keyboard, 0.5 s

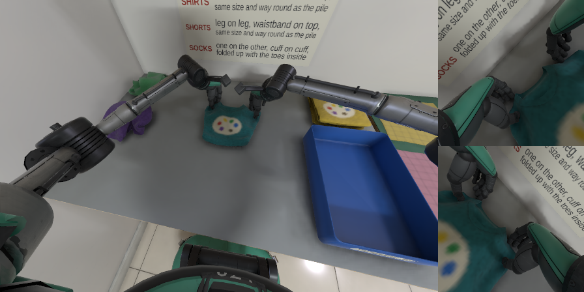R 131 412 459, 0 100 1, -7 -1 100, 32, tips 15 24 125, 21 70 126, 4 71 125, -12 71 122, -27 73 109. L -30 410 515, 1 100 0, -40 0 -92, 32, tips 15 -23 124, 21 -70 126, 4 -70 125, -13 -71 121, -27 -73 109. Base. Head 9 43. Camera 430, -3 82 57, 100 3 0

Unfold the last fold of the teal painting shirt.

R> f3 s1 x6 thumb 0 5 0 index 0 -5 -1 middle 0 -5 0 ring 0 -5 0 little 0 -5 0 L> f2 x6 thumb 1 -4 0 index 0 6 0 middle 0 5 0 ring 0 4 0 little 0 5 0
